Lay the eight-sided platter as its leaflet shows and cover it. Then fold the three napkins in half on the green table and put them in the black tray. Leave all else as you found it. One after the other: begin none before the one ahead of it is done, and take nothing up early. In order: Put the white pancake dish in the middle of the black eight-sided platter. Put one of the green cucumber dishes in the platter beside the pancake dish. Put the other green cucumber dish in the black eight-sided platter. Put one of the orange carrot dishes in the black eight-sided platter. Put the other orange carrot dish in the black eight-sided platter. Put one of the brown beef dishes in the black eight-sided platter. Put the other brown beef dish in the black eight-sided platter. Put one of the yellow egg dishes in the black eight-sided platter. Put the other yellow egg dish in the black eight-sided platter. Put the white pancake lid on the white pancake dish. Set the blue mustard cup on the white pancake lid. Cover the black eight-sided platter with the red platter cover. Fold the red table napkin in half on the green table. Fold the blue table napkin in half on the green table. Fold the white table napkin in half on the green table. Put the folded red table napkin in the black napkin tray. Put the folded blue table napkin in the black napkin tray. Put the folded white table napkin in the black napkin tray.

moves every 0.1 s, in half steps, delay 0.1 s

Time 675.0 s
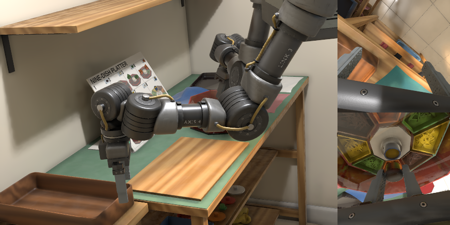C518 R534643731469590529432500427031e551604648 L462633529500600500504500400110e534594535

hold
hold
hold
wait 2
R502500500
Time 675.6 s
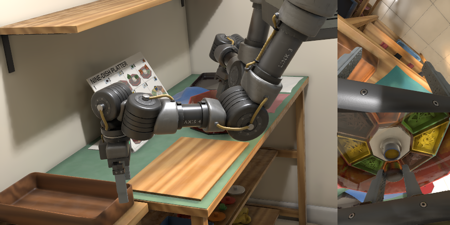C518 R534643731469590529432500427031e551604648 L462633529500600500504500400110e534594535

R504502497500500498500
hold
R502504498
R500506500
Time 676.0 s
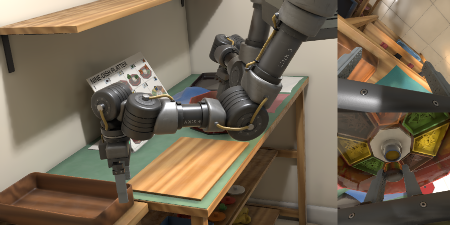C518 R534644731470591529432501427031e552604647 L462633529500600500504500400110e534594535

R500508498
R498508498
R500508500
R502508500
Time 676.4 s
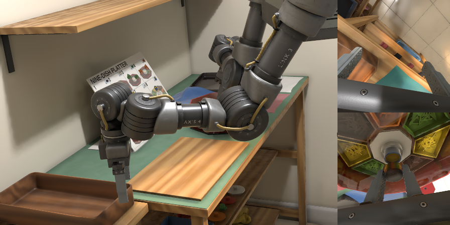C518 R534645731470591529432501427031e544602647 L462633529500600500504500400110e534594535

R502508500
R500508500
R500506500
R500504498
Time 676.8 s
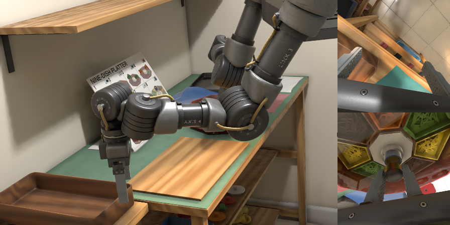C518 R534647731470591529432500427031e536598646 L462633529500600500504500400110e534594535

R502504498
R500506498
hold
R500498500
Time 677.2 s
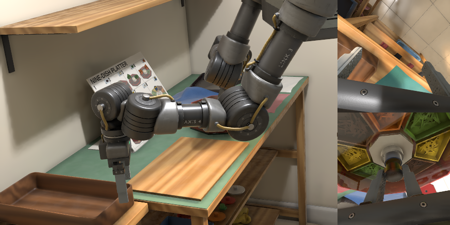C518 R534648731469591529432501427031e532596647 L462633529500600500504500400110e534594535

hold
hold
hold
hold
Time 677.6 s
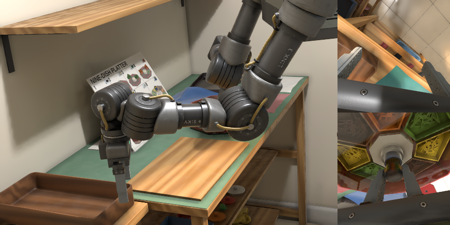C518 R534648731470591529432501427031e533597646 L462633529500600500504500400110e534594535

hold
R500500500500500500527
hold
hold
hold
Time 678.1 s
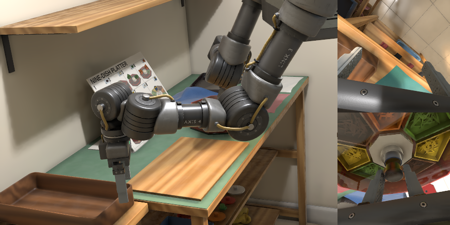C518 R534648731470591529432501427042e533597647 L462633529500600500504500400110e534594535

hold
hold
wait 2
R502492500
R504484499
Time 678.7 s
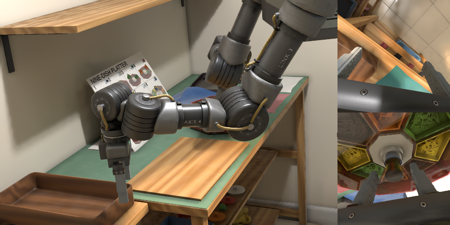C518 R534648731470591529432501427058e533597647 L462633529500600500504500400110e534594535

R506472501
R506458499500500502500
R505450491e668540517
R503444479e667524522
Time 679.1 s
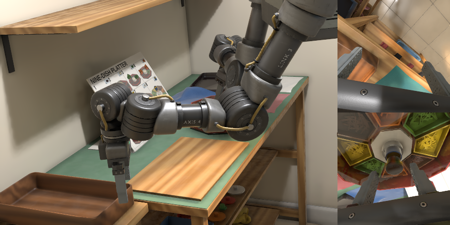C518 R535643731470591530431501427058e553605648 L462633529500600500504500400110e534594535

R496440462e664508526
R488442443e652492530
R481450424496502501500e644480533
R477460410494506501500e628470544
